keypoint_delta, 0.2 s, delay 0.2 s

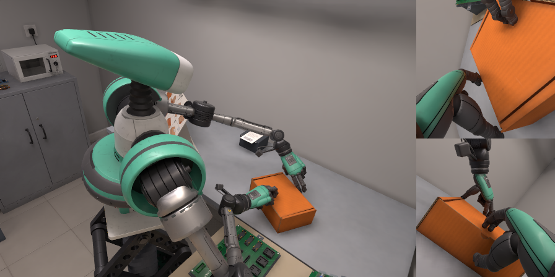R 274 777 779, 56 77 31, 67 -64 38, 53, tips 16 15 124, 24 82 125, 6 84 124, -10 42 58, -22 41 52. L 417 775 899, 39 91 13, -31 0 95, 96, tips 15 12 123, 24 -106 124, 6 -106 125, -10 -40 66, -22 -39 60. Base. Camera 843, 3 54 84, 100 -5 0

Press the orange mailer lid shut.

R502507502507490504484516491t500500500i500492500m500481499r500500500l500500500 L501501501500500500500500500t500500500i501499500m500501500l500500500 B500500500
